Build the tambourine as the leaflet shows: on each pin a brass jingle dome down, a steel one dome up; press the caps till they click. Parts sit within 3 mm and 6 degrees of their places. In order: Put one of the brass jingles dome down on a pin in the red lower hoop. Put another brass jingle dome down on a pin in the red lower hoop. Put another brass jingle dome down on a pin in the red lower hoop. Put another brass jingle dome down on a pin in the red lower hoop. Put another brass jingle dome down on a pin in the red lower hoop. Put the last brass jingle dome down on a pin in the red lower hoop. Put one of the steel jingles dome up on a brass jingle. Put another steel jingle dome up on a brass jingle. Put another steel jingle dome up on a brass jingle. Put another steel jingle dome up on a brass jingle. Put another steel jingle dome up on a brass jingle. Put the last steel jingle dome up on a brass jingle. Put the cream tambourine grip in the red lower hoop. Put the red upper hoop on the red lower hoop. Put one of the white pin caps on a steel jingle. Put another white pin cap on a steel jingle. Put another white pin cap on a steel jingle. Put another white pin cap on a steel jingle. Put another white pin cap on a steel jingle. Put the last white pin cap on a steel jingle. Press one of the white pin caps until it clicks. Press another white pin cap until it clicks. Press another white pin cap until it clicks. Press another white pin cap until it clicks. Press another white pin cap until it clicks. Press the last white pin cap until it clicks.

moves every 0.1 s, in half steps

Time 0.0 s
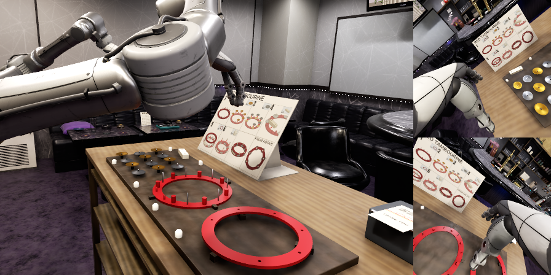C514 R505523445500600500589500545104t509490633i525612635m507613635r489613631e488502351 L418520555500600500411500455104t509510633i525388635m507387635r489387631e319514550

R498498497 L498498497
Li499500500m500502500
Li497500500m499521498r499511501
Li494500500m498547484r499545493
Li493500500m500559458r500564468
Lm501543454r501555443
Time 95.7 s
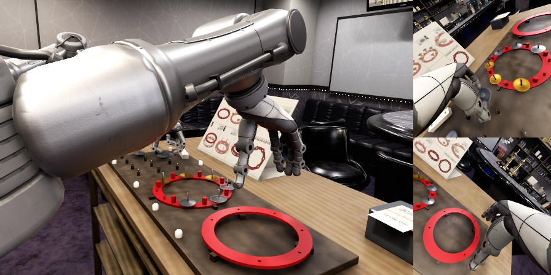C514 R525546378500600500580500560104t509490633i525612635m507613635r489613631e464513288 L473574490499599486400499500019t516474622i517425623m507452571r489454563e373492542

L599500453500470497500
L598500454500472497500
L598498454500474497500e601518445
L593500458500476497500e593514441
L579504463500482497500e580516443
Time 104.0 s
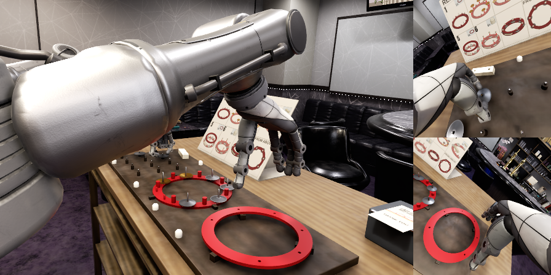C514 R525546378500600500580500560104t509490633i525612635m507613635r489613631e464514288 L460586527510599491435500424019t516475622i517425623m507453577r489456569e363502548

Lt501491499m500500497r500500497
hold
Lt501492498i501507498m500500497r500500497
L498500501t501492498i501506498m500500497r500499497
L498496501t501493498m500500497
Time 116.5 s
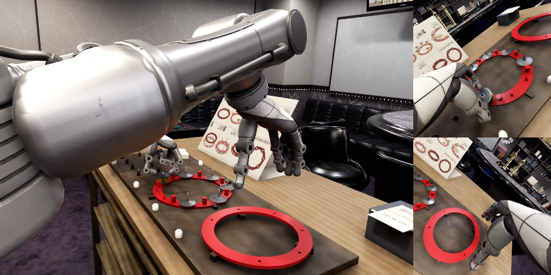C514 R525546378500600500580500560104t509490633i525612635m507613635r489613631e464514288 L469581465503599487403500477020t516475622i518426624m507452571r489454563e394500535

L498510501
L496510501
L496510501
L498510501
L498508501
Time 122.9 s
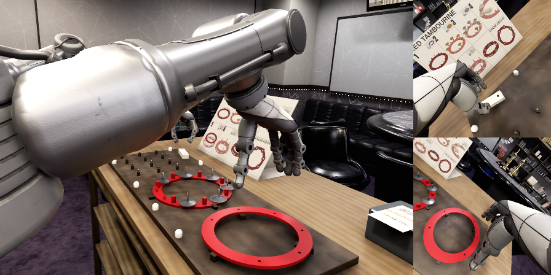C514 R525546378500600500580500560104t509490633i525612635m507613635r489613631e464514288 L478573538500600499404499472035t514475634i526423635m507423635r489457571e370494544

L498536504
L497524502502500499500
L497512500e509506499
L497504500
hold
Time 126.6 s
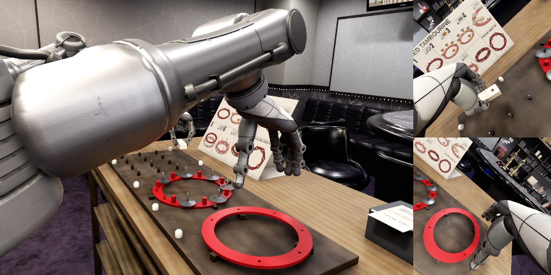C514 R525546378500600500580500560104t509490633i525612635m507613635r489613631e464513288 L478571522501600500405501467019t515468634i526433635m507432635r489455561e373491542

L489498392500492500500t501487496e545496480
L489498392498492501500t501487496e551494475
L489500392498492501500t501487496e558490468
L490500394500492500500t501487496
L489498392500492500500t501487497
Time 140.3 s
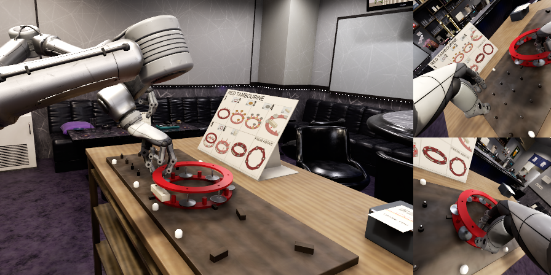C514 R468575458506600500599494484020t516532634i525570635m507569635r489546560e478495392 L441546520500600500401500488036t514475634i526423636m507424635r489457571e331485545

Rt500525491
Rt500525491
Rt499525491
R499498498499500498500t499525491
R497498500498498497500t499525491
R497498500498496497500t499525491
Rt499525491
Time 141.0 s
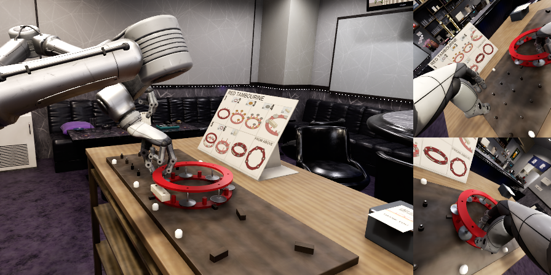C514 R467575458507600499599493486020t516532634i525570635m507569635r489546560e477495393 L441546520500600500401500488036t514475634i526423636m507424635r489457571e331485545

Rt499525491
Rt499525491
Rt499525492
R499500498t499525492
Rt499525492
R499502498t499525491
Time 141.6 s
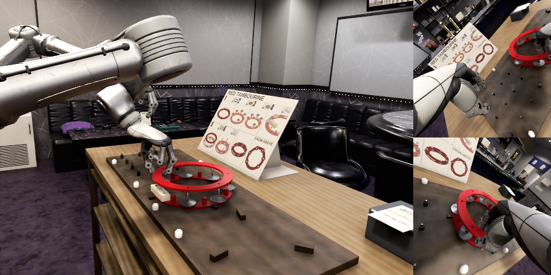C514 R467576458507600498599493486021t516532634i525569635m507568635r489546560e477495393 L441546520500600500401500488036t514475634i526423636m507424635r489457571e331485545

R499504498t499525491m499485493
R500508497t499525491
R500508497t499525491
R498508497500500500500t499525491
R498506497t498525491
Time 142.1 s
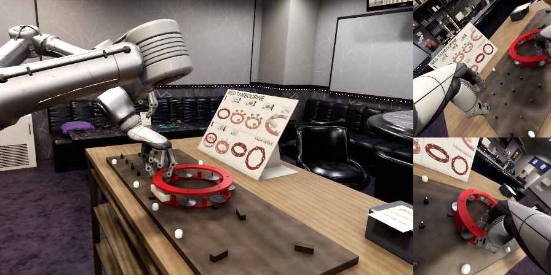C514 R467578458507600498599493486020t516532634i525569635m507568635r489546560e477497393 L441546520500600500401500488036t514475634i526423636m507424635r489457571e331485545

R499508498t498525491
R500508497t498525491
R500508497t498525491
R498506497t498525491
R498506497t498525491
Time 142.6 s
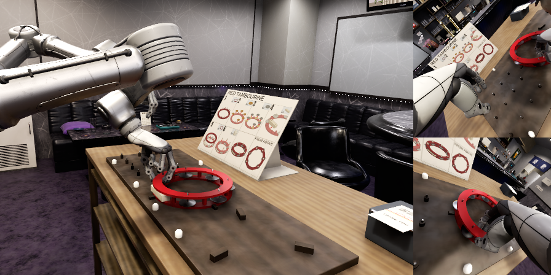C514 R467581458507600498599493486020t516532634i525569635m507568635r489546560e478498394 L441546520500600500401500488036t514475634i526423636m507424635r489457571e331485545

Rt498524491
Rt498524491
Rt498524491
Rt498524492
Rt499513497i499493498m499492497
Rt500500501i500500501m500500501
Rt500499500i500501500m500501500
hold
R499492498t500500499i500501499m500501499
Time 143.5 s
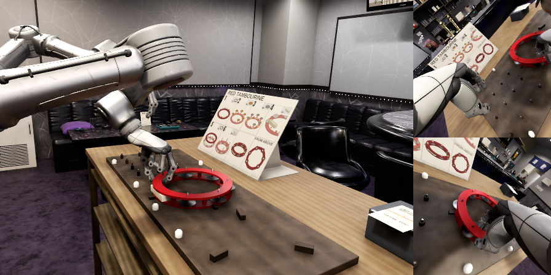C514 R467581458507600498599493486024t515530634i525571636m507570636r489546560e478498394 L441546520500600500401500488036t514475634i526423636m507424635r489457571e331485545

R499476498t500500499i500501500
R496460498t499496500i500505500m500505500
R490450497501496502500t499491500i500508500m500509500r500498505
R473456497500488503500t499493501r500499506
R446470497499480506500r500499506
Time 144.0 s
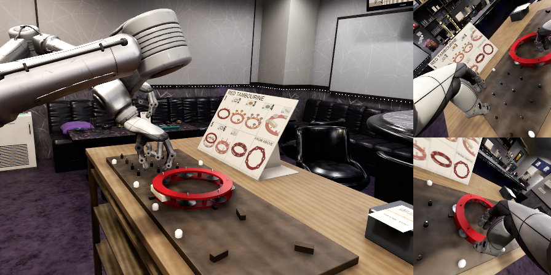C514 R464572458506600499599494491040t514523634i525579635m507579635r489545565e477493392 L441546520500600500401500488036t514475634i526423636m507424635r489457571e331485545

R433492499500476507500t500499500i500501500m499501500r500499506
R433516499501476509500
R450536499502478506500r500499504
R473544497501482504500
R488538497501488504500
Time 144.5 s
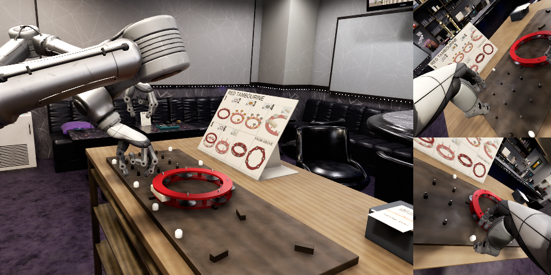C514 R451578458501600500599499510041t514522634i525579635m507579635r489544571e476495395 L441546520500600500401500488036t514475634i526423636m507424635r489457571e331485545

R496524498
R498512497
hold
hold
hold
Rt500503500i500497500m500496500
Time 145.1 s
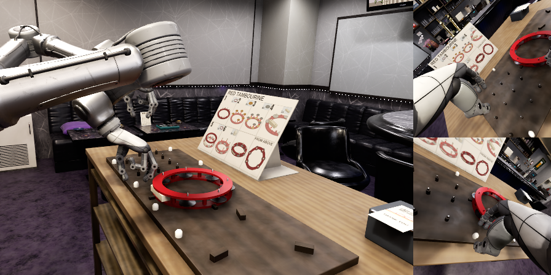C514 R451581458500600500599500512041t514522634i525579635m507579635r489544571e477497395 L441546520500600500401500488036t514475634i526423636m507424635r489457571e331485545

Rt501504500i500495500m500495500
Ri500495500m500495500
R499500498t501503500i500495500m500496500
R500510500t500503500
R501522502t500499500i500499500m500499500
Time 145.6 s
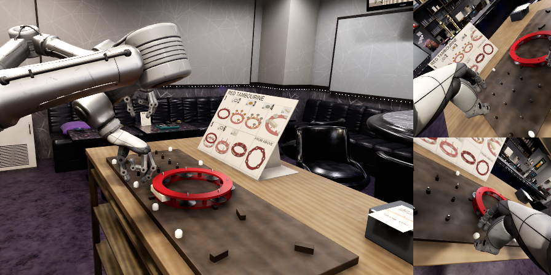C514 R451582459500600500599500512029t515527634i525572635m506573635r489544571e477498395 L441546520500600500401500488036t514475634i526423636m507424635r489457571e331485545

R500522500t500506499i500497499m500496499r500500499
R500516497t500500501i501500500m500499500r500499500
Rt500501500i500499500m500499500
Rt500507499i499496500m500497499r500500498
R499498498t500501500i500501500m500501500r500501500
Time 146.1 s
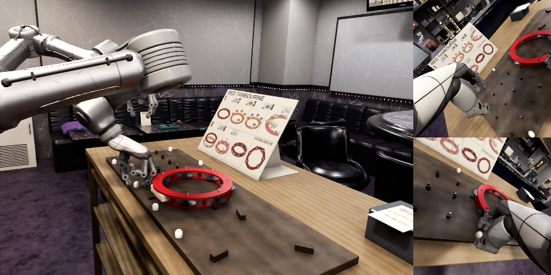C514 R451585459500600500599500512022t516532634i525569635m506569635r489543570e477500396 L441546520500600500401500488036t514475634i526423636m507424635r489457571e331485545

hold
Rr500500501
Ri500501500
Rt500503500i500497500m500497500
R498500497t501505500i500496500m500495500
Rt501505500i500496500
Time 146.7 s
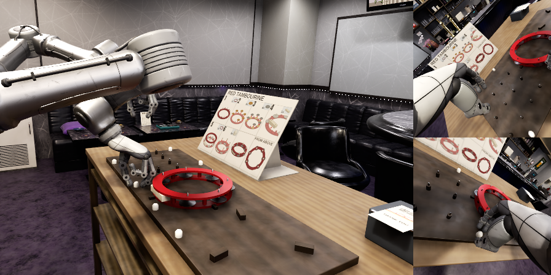C514 R451585459500600500599500512020t516533634i526570635m506568635r489544571e477500396 L441546520500600500401500488036t514475634i526423636m507424635r489457571e331485545

Rt501504500i500496500m500495500
Rt500502500i500495500m500495500
Rt500499500i500494500m500495500
Ri499493500m500495500
Ri499492499m500495500
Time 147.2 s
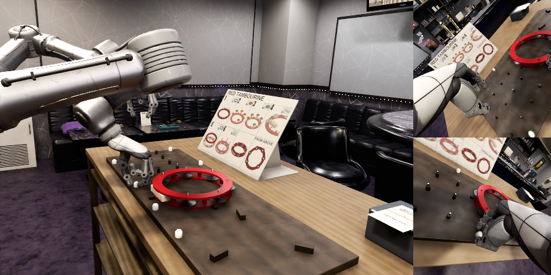C514 R451585459500600500599500511015t516533634i526567637m506561635r489544571e477500396 L441546520500600500401500488036t514475634i526423636m507424635r489457571e331485545

Ri499491499m500495500
Ri500490499m500495500
Ri500493499
Rt500503500i499496499m500499500
Rt501509499i498495498m500498499r500500499
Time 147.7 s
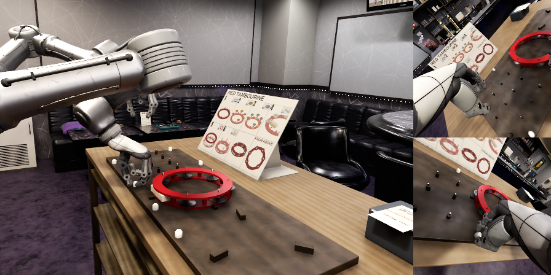C514 R451585459500600500599500511008t516533635i526560636m506556635r489544571e477500396 L441546520500600500401500488036t514475634i526423636m507424635r489457571e331486545

Rt501510498m500497498r500500497
Rt501509498i499494498m500496498
Rt501508498i499493498r500500497
Rt500508498r500500497
Rt500508498r500500497
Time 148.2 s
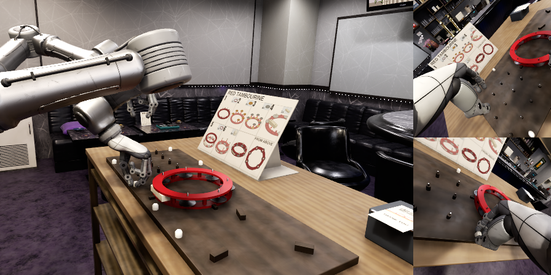C514 R451585459500600500599500512005t516536635i526560636m507554635r489544566e477500396 L441546520500600500401500488036t514475634i526423636m507424635r489457571e331485545

hold
Rt500508498r500501497
Rt500508498
Rt500508498r500501498
R499496498t500508498m500498500r500501498
R499486498t500508498
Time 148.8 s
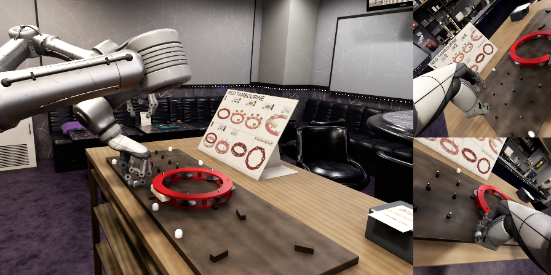C514 R451585459500600500599500512005t516535635i526559636m507554635r489545563e477500396 L441546520500600500401500488036t514475634i526423636m507424635r489457571e331486545

R500470497t500508497i498493497
R504452492t500508498
R516444484t500509498
R530444473t500509498i499494498
R548456461t500509498
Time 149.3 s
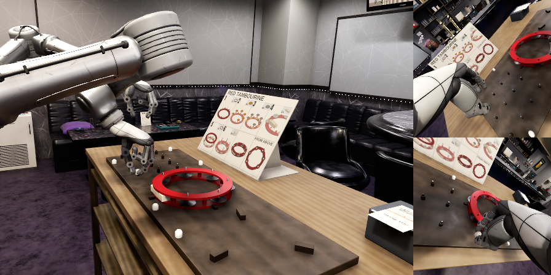C514 R454574456500600500599500512005t516535635i526559636m507554635r489545562e478493389 L441546520500600500401500488036t514475634i526423636m507424635r489457571e331485545

R566474448t500509497
R580488437t500509498
R587494433t500509498
R587498433t500508498
R586498431t500509498
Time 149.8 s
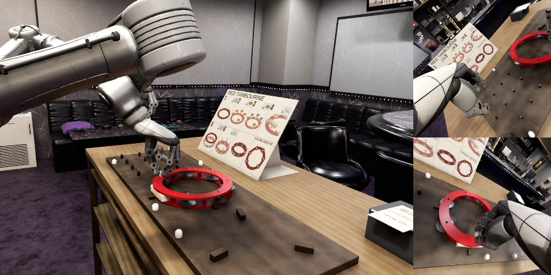C514 R475570441500600500599500512005t516536635i527559636m507554635r489545562e484491364 L442546520500600500401500488036t514475634i526423636m507424635r489457571e331486545

R579502436t500508498
R567506447t500509498
R549512462t500509498
R530516476t500509497
R513516488t500509497
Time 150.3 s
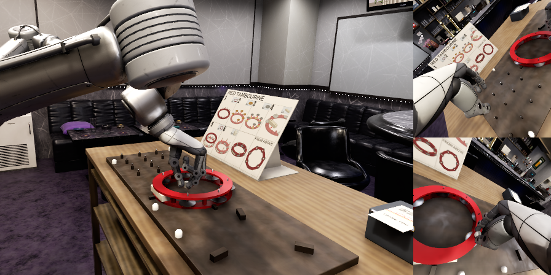C514 R490573429499600500599500512005t516536635i527559636m507554635r489545562e485494346 L441546520500600500401500488036t514475634i526423636m507424635r489457571e331486545

R505508494t500508497
Rt500508498
Rt500508498
Rt500508498
Rt500509498
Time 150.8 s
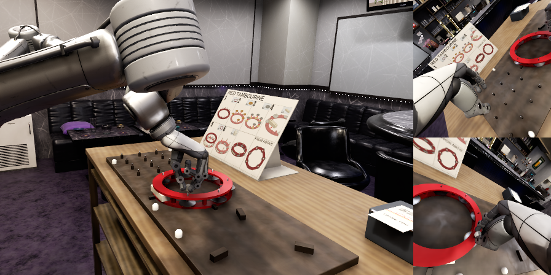C514 R491574429500600500599500512005t516536635i527559636m507554635r489545562e485495345 L441546520500600500401500488036t514475634i526423636m507424635r489457571e331486545

Rt500509498
R497498500t499508498
Rt499508498
Rt499508498
Rt499508498
Rt499509498
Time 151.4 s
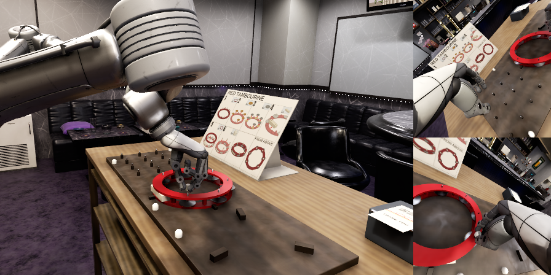C514 R491574429500600500599500512005t516536635i527559636m507554635r489545562e485495346 L441546520500600500401500488036t514475634i526423636m507424635r489457571e331486545

Rt499509498
R499500496t499509497
R498502494t499509497
R496504495t499508497i498494498
R498506497t499508497
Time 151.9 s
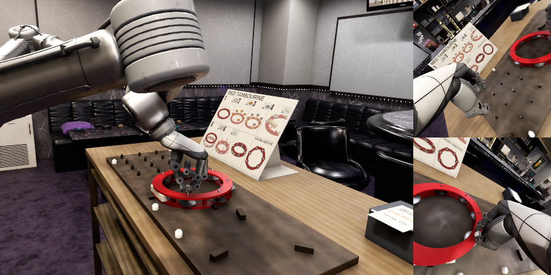C514 R491575428500600500599500512005t516536634i527559636m507554635r489545562e485495345 L441546520500600500401500488036t514475634i526423636m507424635r489457571e331486545

R499508498t499508498
R499508498t499508498
R499508498t499508498
R499506498t499508498i498493498
R499504498t499508498
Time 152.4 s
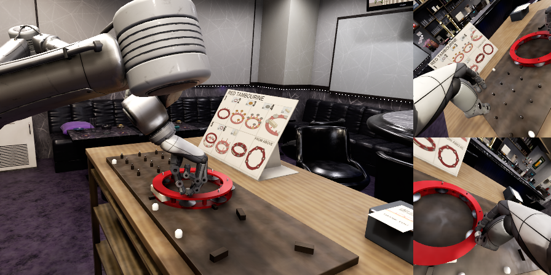C514 R491577428500600500599500512005t516536634i527560636m507554635r489545562e486496346 L441546520500600500401500488036t514475634i526423636m507424635r489457571e331486545

Rt499508498
Rt499508498i498494498
Rt499508498
Rt499506498i499495498m500499499
Rt500502500i500498500
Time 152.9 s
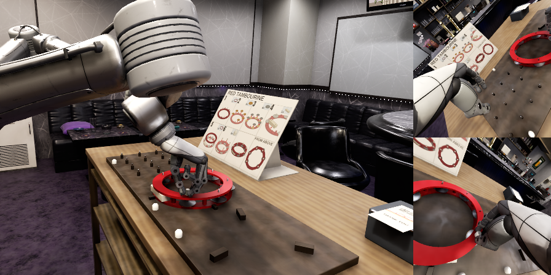C514 R491577429500600500599500512005t516536634i526560636m507553635r489545562e486496346 L441546520500600500401500488036t514475634i526423636m507424635r489457571e331486545

Rt500499500i501500500m500501500
Ri500501500
Rm500501500
Rt500499500i499501500m500502500
Rt500497499i499503499m500504500
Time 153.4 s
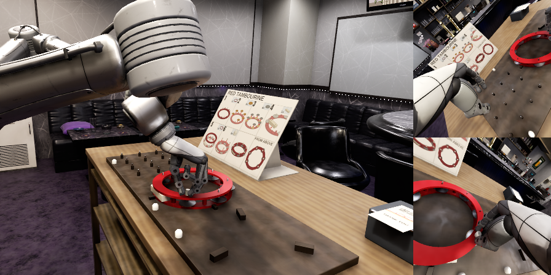C514 R491577429500600500599500512008t516534635i527561637m507555635r489545562e486496346 L441546520500600500401500488036t514475634i526423636m507424635r489457571e331486545

Rt499494499i499509499m500511500r500499503
R499496498t499492500i500512499m500516500r500499506
R499486498r500498507
R498474494t500497501i500504500r500499506
R497468482t500501500
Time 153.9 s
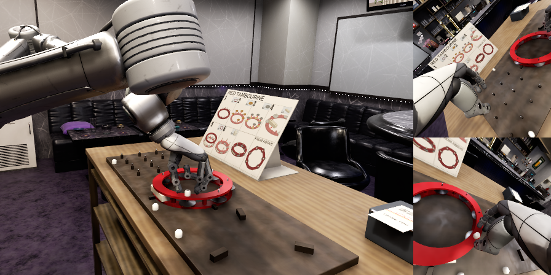C514 R491575428500600500599500512030t514526634i526573636m507572635r489543569e485495345 L441546520500600500401500488036t514475634i526423636m507424635r489457571e331486545

R496470464r500500502e489478464
R493478436t500503500
R491486413r500500501
R491496398
R491504395
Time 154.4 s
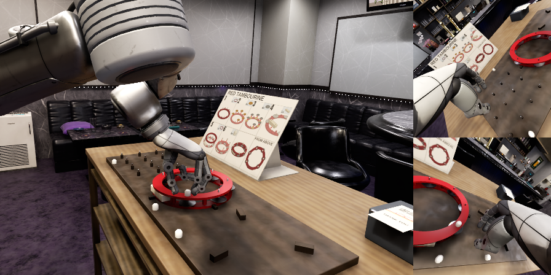C514 R489570412500600501599500512027t515529635i526573636m507572635r489543571e480491327 L441546520500600500401500488036t514475634i526423636m507424635r489457571e331485545

R491520405
R492532424
R497540451
R499540474
R497532490
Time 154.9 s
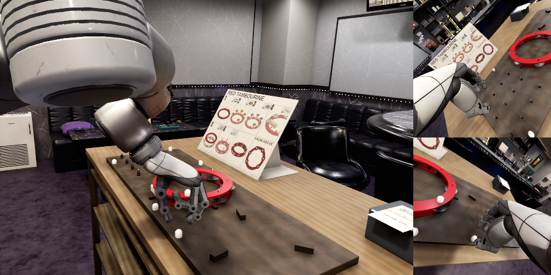C514 R488578395500600500599500512027t515529635i526573636m507572635r489543571e475496311 L441546520500600500401500488036t514475634i526423636m507424635r489457571e331485545

R498518497
hold
hold
hold
R498512501
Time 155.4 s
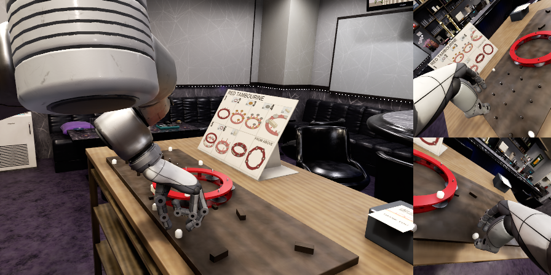C514 R488581394500600500599500512027t515529635i526573636m507572635r489543571e476497312 L441546520500600500401500488036t514475634i526423636m507424635r489457571e331485545

R498522501e509506516
R498522501
R498514501
R499506498
hold
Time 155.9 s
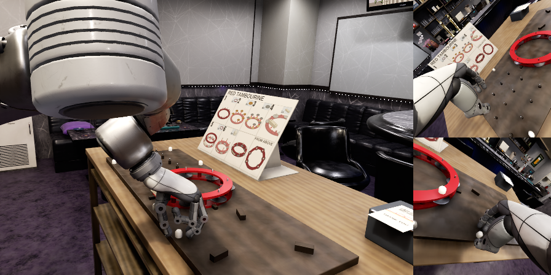C514 R488585395500600500599500512027t515529635i526573636m507572635r489543571e478498314 L442546520500600500401500488036t514475634i526423636m507424635r489457571e331485545

hold
R497500500
Rt500503500i500497500m500499501
Rt501506500i500494500m500496501
R497502500m500495500
Rt501506500i500493500m500494500
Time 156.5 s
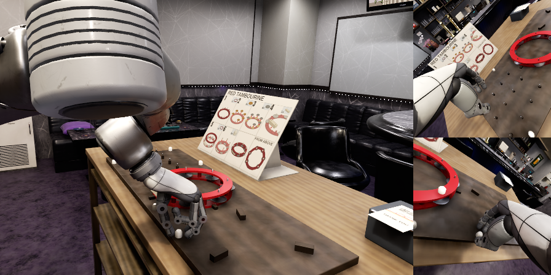C514 R488585395500600500599500511019t516534635i526569636m507568636r489543571e478498314 L442546520500600500401500488036t514475634i526423636m507424635r489457571e331485545

Rt501505500i500493500m500494500
Rt501505500i500492499m500495500
Rt500500499i500490499m500494500
Ri499489498m500494499
Rt500498500i499490499m500499500
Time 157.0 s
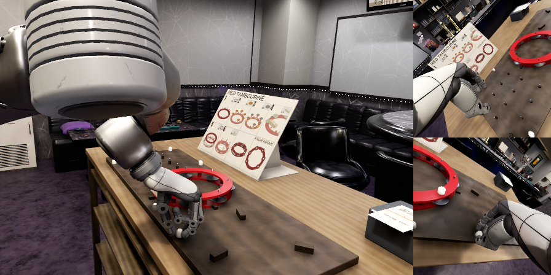C514 R488585395501600500599499511010t516536634i527564637m507561636r489543571e478498314 L442546520500600500401500488036t514475634i526423636m507424635r489457571e331485545

Rt500503500i499495498m500499499
Rt501509498i499496498m500497498r500500498
Rt501511497r500500497
Rt501509497i499494498m500496498r500500497
R496500498t500507498r500500497
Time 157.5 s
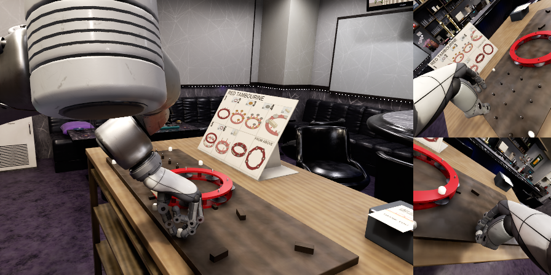C514 R488585395500600500599500511006t517539634i527562636m507561635r489543568e478498314 L441546520500600500401500488036t514475634i526423636m507424635r489457571e331485545

R496492498t500506498r500500497
R497482500t500506498i498494498r500500497
R500462503t500507499m499496499r500500497
R504448509
R511444522t500508498i499496499r500501498
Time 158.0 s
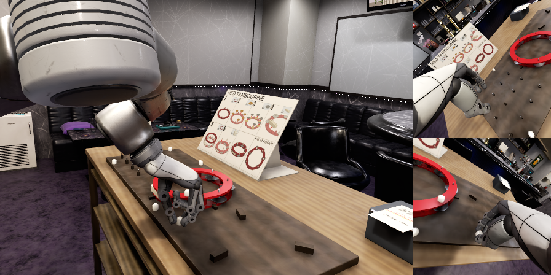C514 R488577396500600500599500511006t516538635i526561636m506559635r489544564e476495313 L441546520500600500401500488036t514475634i526423636m507424635r489457571e331485545

R520450538
R530464559
R540478577t500507498r500501499
R547488589e531500584
R549494593t500507498r500501499e528502591
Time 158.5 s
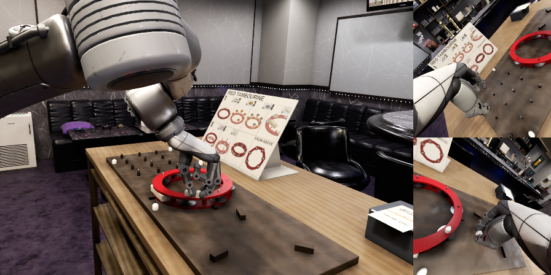C514 R498570414499600500599501511006t517538634i526561636m506560635r489545562e481493326 L442546520500600500401500488036t514475634i526423636m507424635r489457571e331485545

R549498593t500507498
R547502589t500507498
R540506577t500507498
R532510561t500507498
R521514539t500507498
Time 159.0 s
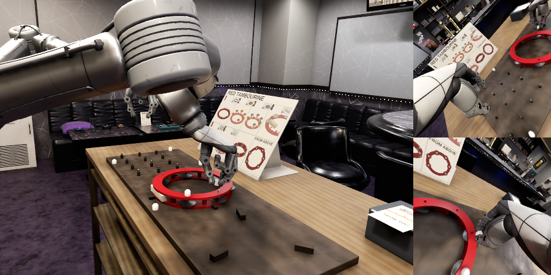C514 R509572435499600499599501511006t517538634i526561636m506560635r489546562e486496347 L442546520500600500401500488036t514475634i526423636m507424635r489457571e331485545

R512518521t500507498
Rt500508498
R499504498t499508498
Rt499507498
R499500498t499507498
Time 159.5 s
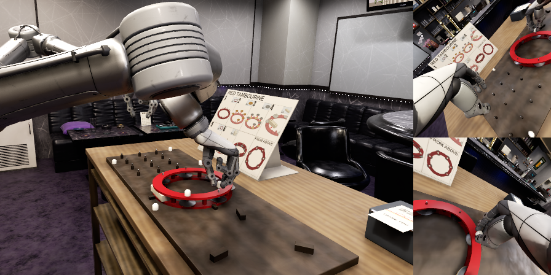C514 R510574437500600500599500512006t517538635i526561636m506560635r489546562e486497350 L441546520500600500401500488036t514475634i526423636m507424635r489457571e331485545

Rt499508498
R498500497t499508498
R496500495t499508498
R498502497t499508497
R499506498t499507497
